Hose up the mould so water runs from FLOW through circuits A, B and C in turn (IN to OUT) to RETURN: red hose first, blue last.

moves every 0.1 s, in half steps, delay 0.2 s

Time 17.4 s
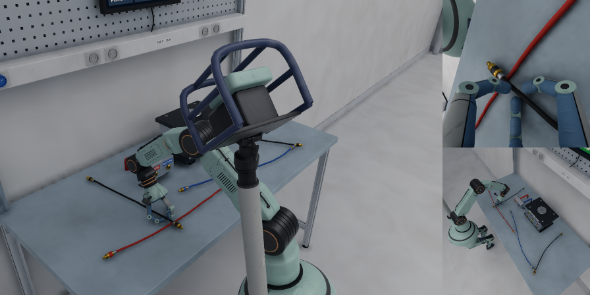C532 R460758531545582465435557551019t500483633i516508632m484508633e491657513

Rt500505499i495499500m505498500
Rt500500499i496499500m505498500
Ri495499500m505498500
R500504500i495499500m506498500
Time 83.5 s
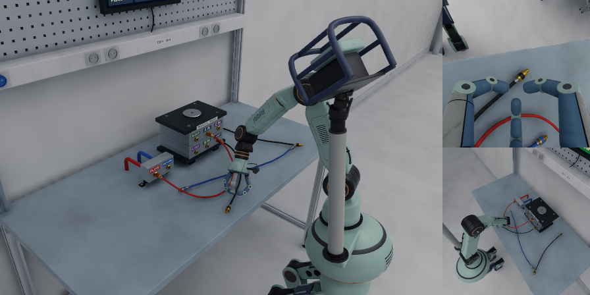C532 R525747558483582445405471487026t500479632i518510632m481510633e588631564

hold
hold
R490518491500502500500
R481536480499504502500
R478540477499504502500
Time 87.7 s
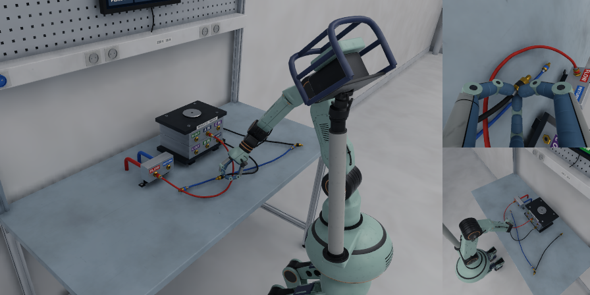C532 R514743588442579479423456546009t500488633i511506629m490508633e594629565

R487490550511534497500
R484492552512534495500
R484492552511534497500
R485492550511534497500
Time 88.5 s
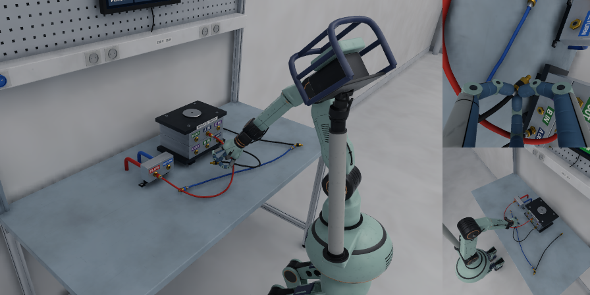C532 R508740611443580522454448572009t500488633i511506629m490508633e594628563

R493500536508526500500
R497502539508528500500
R499504544508530502500
R502506549510532503500
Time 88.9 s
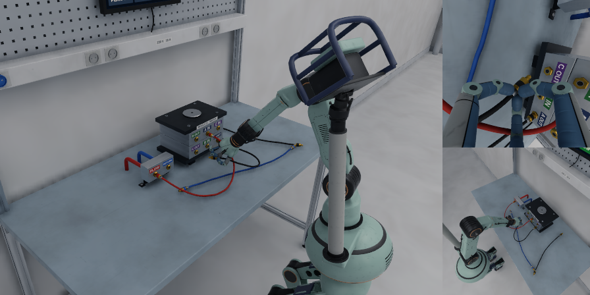C532 R507740620450578538470443577009t500488633i510506629m490508633e591630564

R504508549511534503500
R505508547511532503500
R505508547511532503500m507494495
R504506541511532505500t500506496m508494494
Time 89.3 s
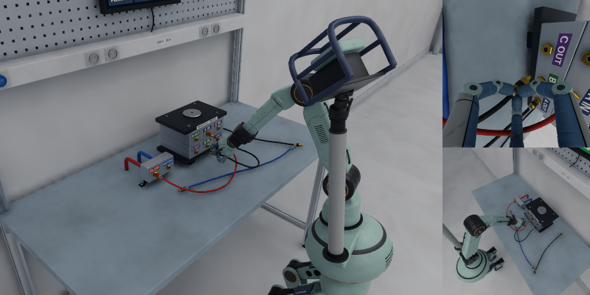C532 R507742631459573554491437577009t500488633i511506629m490508633e586633566

R501504532511528505500i497498500
R502504515507516504500
R502502507t500507496m509494493
R504502501500500500500
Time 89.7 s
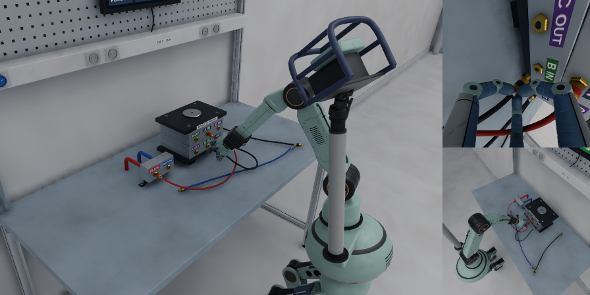C532 R508743639470567568509431572009t500488633i511506629m490507634e580637568

hold
hold
R490498505
R478494510
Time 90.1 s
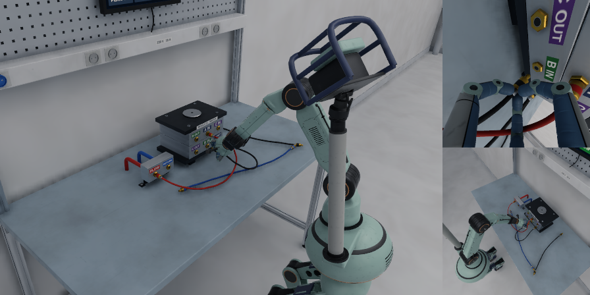C532 R508743639471567569510431571008t500488634i511506630m490508634e579637568

R476494510
R481494507
R488498507
R493502510
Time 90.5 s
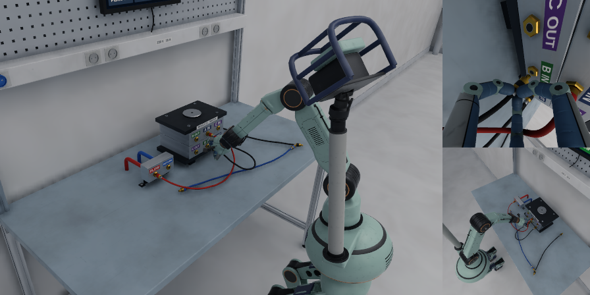C532 R505742641471567569511431572007t500488634i508505629m490508634e577639569

R497504511
R497502511
R495500509
R492500506
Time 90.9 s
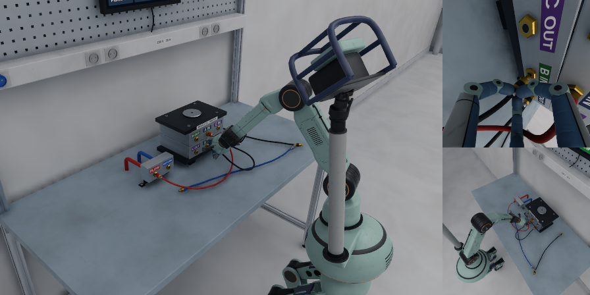C532 R504742643471567569511431572006t500488634i508504629m490508634e576639570

hold
hold
hold
R501498498
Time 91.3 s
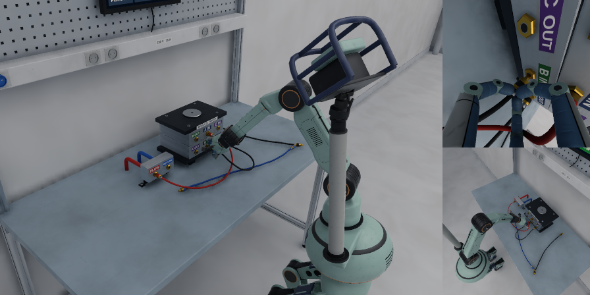C532 R503742643471567569511431572006t500488634i507504628m490507634e576640570

R508498494
R514500489
R516500488
R511502491
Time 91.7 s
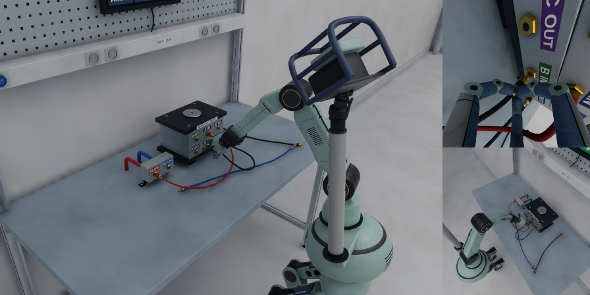C532 R504742642471567569511431572006t500488633i507504628m490508634e576639570

R505502497
hold
Rt500507495i499500500m509492493
R499500502
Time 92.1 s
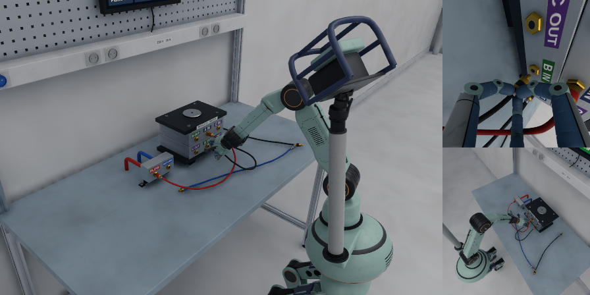C532 R506742640471567569510431571006t500488633i507504628m490508634e578638569

R491500503
R484500506
R485500508
R493502510
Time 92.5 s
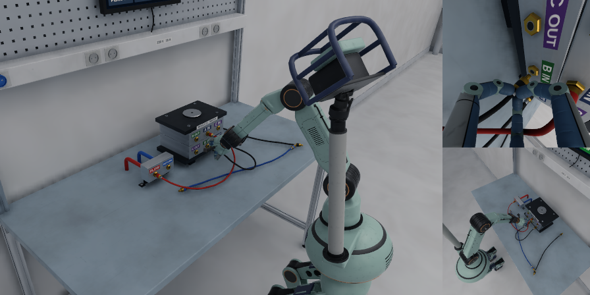C532 R505742641471567569510431572005t500488633i507504628m490508634e577639569

R497502511
R497502511
R495502509
R494500507
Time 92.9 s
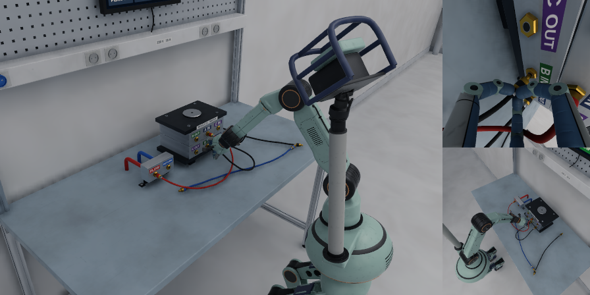C532 R504743643471567569511431572005t500488634i507504628m490508634e576640570

R494498505
hold
hold
hold
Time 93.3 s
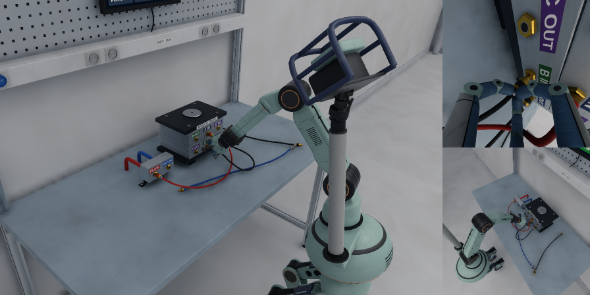C532 R503743644471567569511431572005t500488633i506504628m490508634e576640571

R492500506500496500500t500511493i497498498m513490489
R486500511502496501500t500513492i494496496m516489487
R483500514501496502500t500513491m516489486
R483500516501496502500
R477500520m517488486
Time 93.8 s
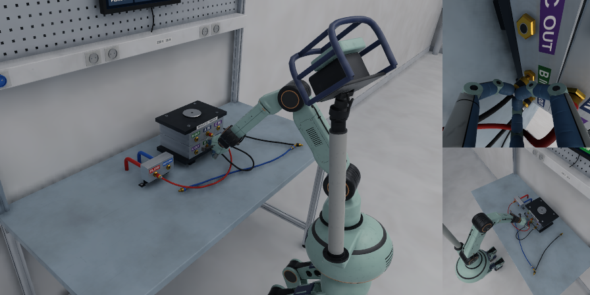C532 R502743644470566569511431571003t500488633i504503627m490508634e575641571

R474500524
R474502525
R470504529
R470506529
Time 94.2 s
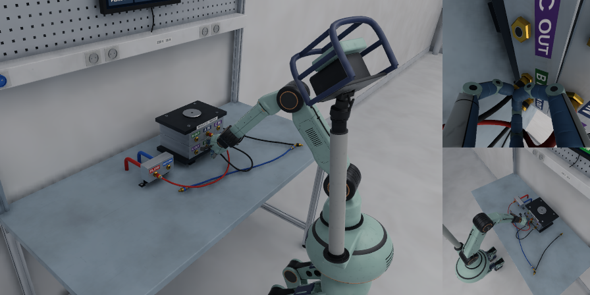C532 R501743645469565569511430571003t500487633i502501625m490507633e574642572

R475506528t500514493i501501501m517491489
R484504518t500512495i504502504m515492492
R495504511t500509498i507504506m511494495
R503502503t500508498i507504505m510495496
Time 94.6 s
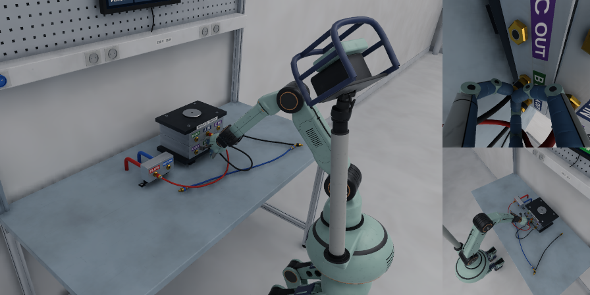C532 R500743645469565569511431571004t500486632i501501624m487507633e574642572

R511502497
R509502497i503502502m509494494
R506500500501498498500t500507496i500500501m509493494
R504500499t500507495i499499500m509493493
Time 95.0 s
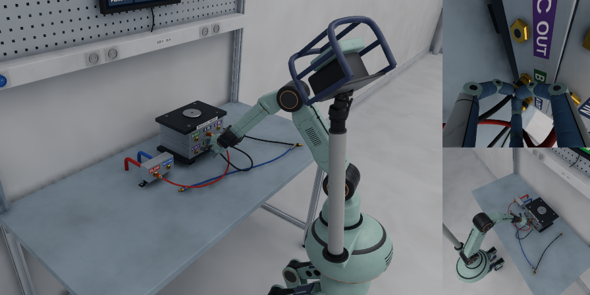C532 R501743645468565569511430571006t500488634i507504628m490507634e575641571

Rt500508495i498499499m510492492
hold
Rt500504496i502501501m506495494
Rt500496498i508504503m497499497
Rt500491499i511506504m492502498
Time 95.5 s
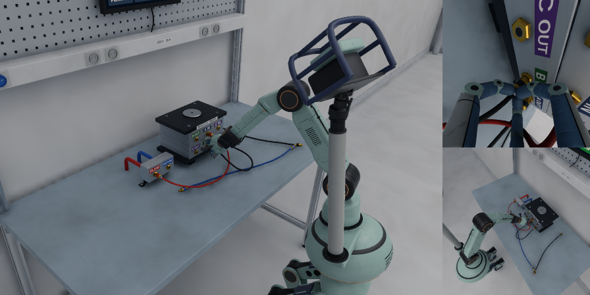C532 R501743645468564570512430570004t500489634i506504628m491508635e575641571

Rt500491500i510506504m491503499
Rt500493500i506504502m492505500
Rt500498500m494504500
hold
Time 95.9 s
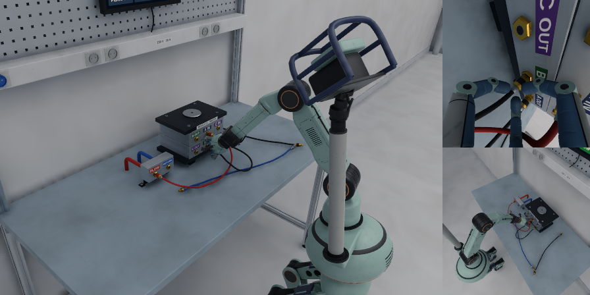C532 R502742644468564570511430570023t500480633i517509632m484509632e575641571

hold
R504502501
R505500497
R509492492m500501501
R513486491498496499500
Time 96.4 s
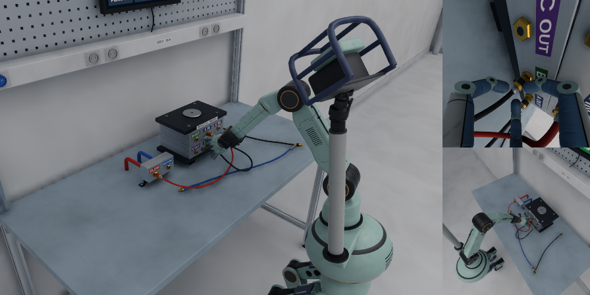C532 R502742644469564570511429570028t500479633i518511633m480511632e575641571

R520486498503488490500m501501501
R527486506508480481500
R537488522509476478500m500501500
R548490535509476476500
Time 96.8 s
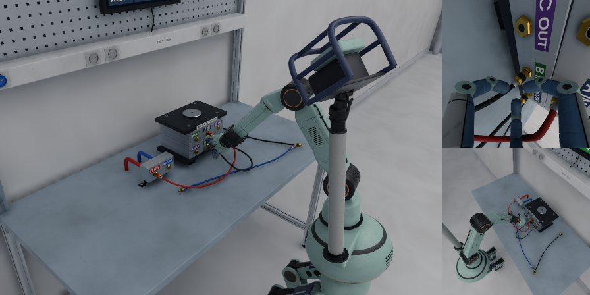C532 R504740643468565570507428570027t500479633i518511633m481511633e578638569

R559486547510476474500
R566478553509476478500t500502499
R573474557502476488500m493503502
R580468562493480502500i493505499m489504504
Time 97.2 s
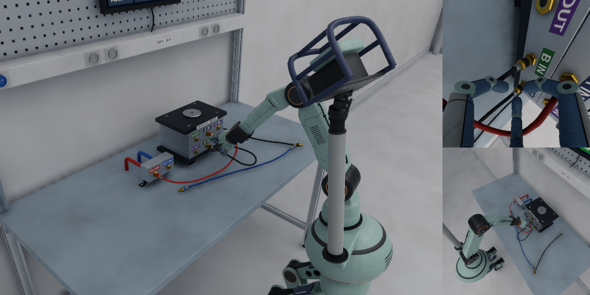C532 R511737647468565569483424563024t500478633i520510633m487509631e583635570

R589472558484484504500i487506498m483504507
R509498505499500502500t500503499i488511500m491499506 B500500500
R489500501503504505500t500507497i486508496m492496505
Rt500512494i486501491m499494501
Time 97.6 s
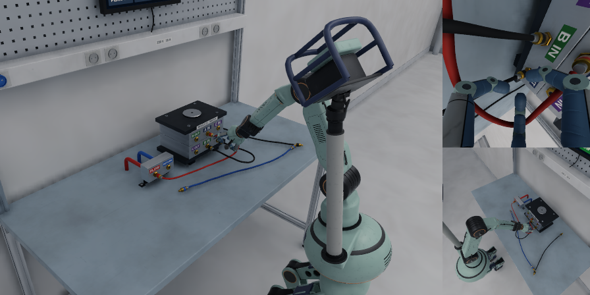C532 R522735653464568564464426557024t500480632i533503634m502507623e591632570

Rt500512495i490499493m505494498
R506500514
R507502512493504502500t500507498i490502499m502496500
Rt500507497i489503499m503495499
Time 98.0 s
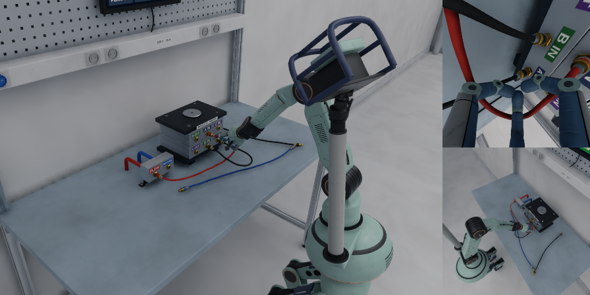C532 R520735652463565567465424555006t500490628i520504627m503501624e589632570

R505502510t500508496i489502498m503495498
R506502508t500509496i488502498m504494497
R504502507t500509495i488502497
R504502507t500509495m505493496
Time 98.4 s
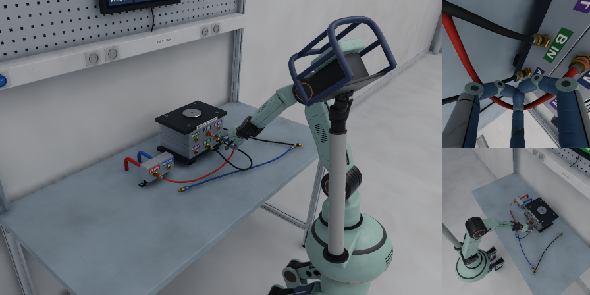C532 R520735651463565566465424555005t500491630i519502627m504502626e589632570

R505502506t500510494i488502497m505492495
hold
R505502506t500510493i488502496m506492494
R505502506t500510493i487502496m506491494
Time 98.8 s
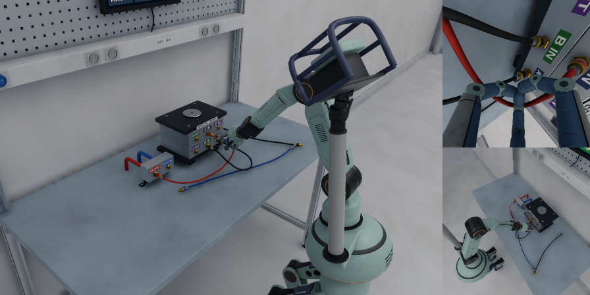C532 R520735651463566566465425556004t500493632i517501628m505502627e589632569

R505502506t500490501i498505505m484506504
Rt500487501i503509506m476510504
Rt500489501i503511505m473511504
Rt500493500i501514503m471510505
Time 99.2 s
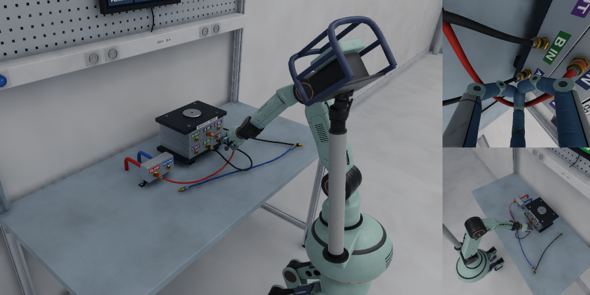C532 R520735650463566566466425556004t500491632i517501629m504503628e589632569

Ri498514502m478507503
Ri498514502m479505506
Ri500513501
Rm483502507
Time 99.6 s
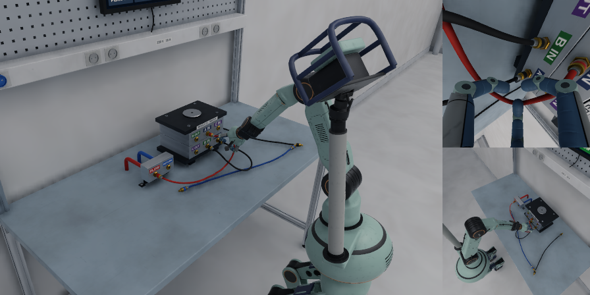C532 R520735650463566566465425556024t500479633i518507633m484512627e589632569

Ri498510500m500499503
Ri496510500m512496500
Rm515496499
Ri495509499m511497498
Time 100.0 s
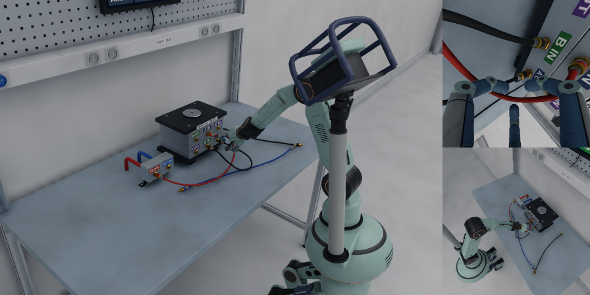C532 R520735650463566566465425556039t500479632i521511634m466515634e589632569

Ri495508499
hold
R502498507t500488502i507515502m490506502
R503496505t500480506i512518506m485509506
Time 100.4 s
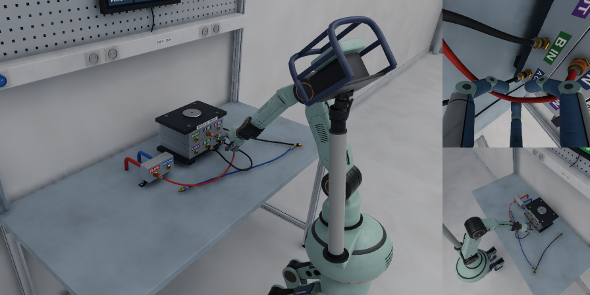C532 R520735650463566566465425556028t500479632i520512633m481511633e589632569

R502494501t500479506i514519506m487507506
R501490496t500485503i513519505m494503503
R502488494t500491499i511518502
R502486492t500498497i510517501
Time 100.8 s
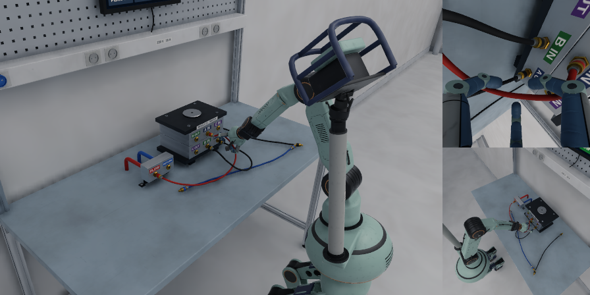C532 R520735649463566566465425556053t500464637i527516637m469518638e590632569

R502482488t500500497
R503478484t500501498
R504472480i506515499
R505468476t500502500
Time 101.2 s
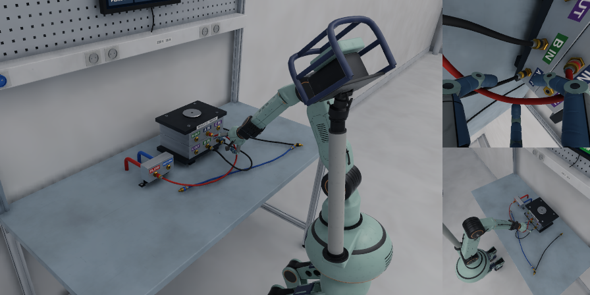C532 R521733647465566566465425556062t500459635i533519640m468518639e591631567

R505460470t500502501i503513498
R507454464t500502502i501512497
R507450456t500502502
R507450450t500502503i499510498
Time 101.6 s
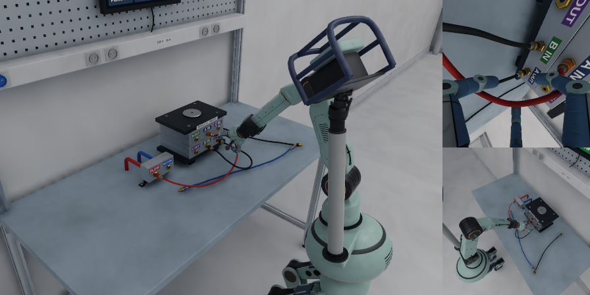C532 R521730643466567566465426557062t500461634i536521640m468518639e594628563

R506460458i497508498
R504482478t500500502i497494500
Ri497489501
Ri497489501
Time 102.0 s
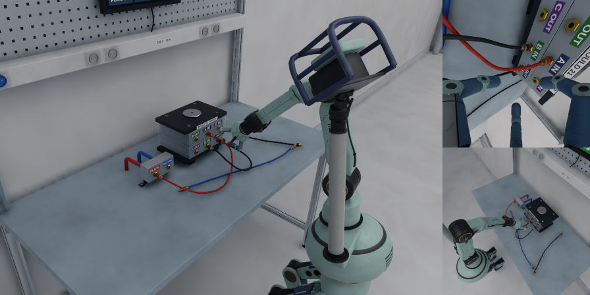C532 R523720634464567566466425557064t500464637i536531638m468518639e602624556

hold
R513496500501496502500t500506496i489492494m510495494
R537488501500486508500t500511494i489493494m511494494
R561482504498482508500i491494495
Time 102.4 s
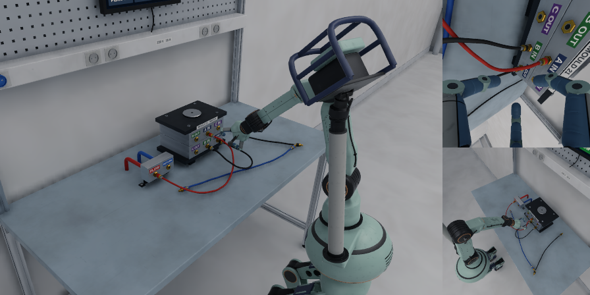C532 R523720633464567565467425558059t500463638i533520639m468518639e603624556

R578488513494484500500t500506498i493496498m506496498
R571494521491486495500m505497499
R550500521491490495500t500502500
R537504522492494493500t500503500m502499500
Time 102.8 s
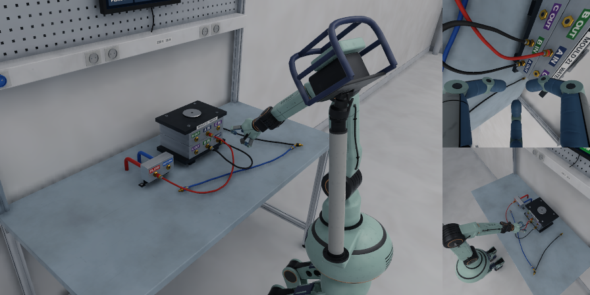C532 R534717634455566560463425555034t500474633i521512633m478513633e612621550

R540508527490494491500t500504500
R545508532488492486500t500505498i496498498m503498498
R547510537484490478500t500501499i499499499m501499499
R545512539484492470500i501500500m500500501
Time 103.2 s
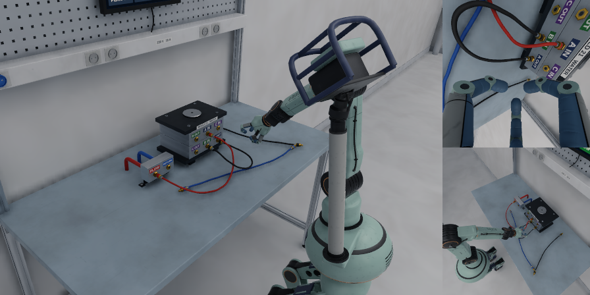C532 R544717639454572552456431557027t500477633i518511633m482510632e613621549

R540512535487496467500t500499501i502501501
R534512533489496466500m499501501
R532510533492496464500
R535512536493496467500
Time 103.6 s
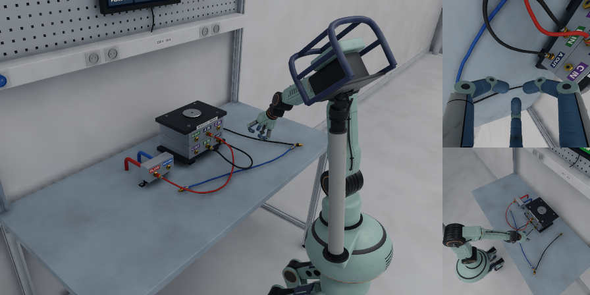C532 R554720646467585541441448561025t500479632i518510632m482510633e609622554

R542514542488492469500
R546518547483486472500
R547520552481484473500
R547520552483486474500
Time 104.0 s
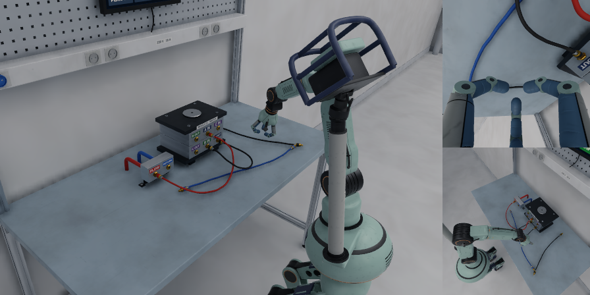C532 R562723654487594533428468561026t500479633i518511632m482510633e605625564

R546520549483486474500
R548520550481484471500
R548520550481484473500
R548520550483486474500
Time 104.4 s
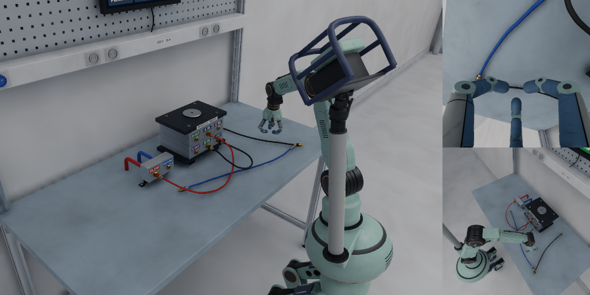C532 R573727664503598519417492555026t500479633i518511632m482510633e600631578

R548520550483486474500
R548520550483486474500
R548524548481484471500
R547526545481484471500
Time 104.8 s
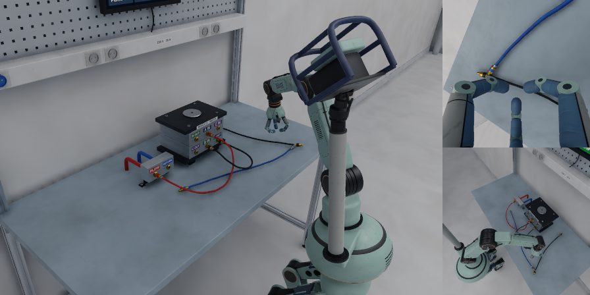C532 R584731675521598506412517545026t500479633i518511632m482510633e597641594

R547528543483486474500
R549532540483486474500
R548538533483486474500
R545542524484486476500
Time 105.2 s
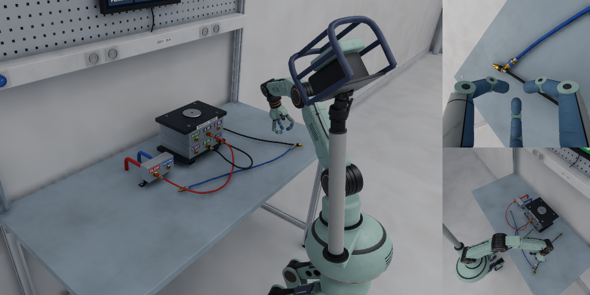C532 R596737685540591496413540531026t500479633i518511632m482510633e595655608

R536540511491490483500
R527532502495494490500
R513518498497496495500
hold
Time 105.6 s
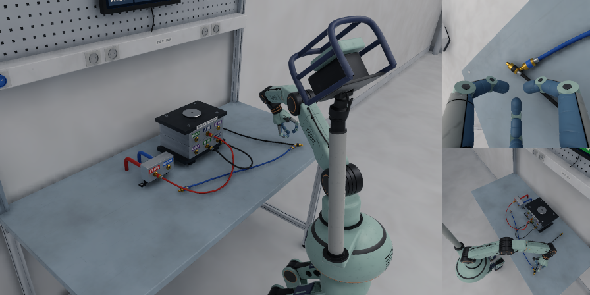C532 R606745690555583490419556517026t500479633i518511632m482510633e595667616

hold
R500500500
hold
R498506499t500498500i502501500m498501500
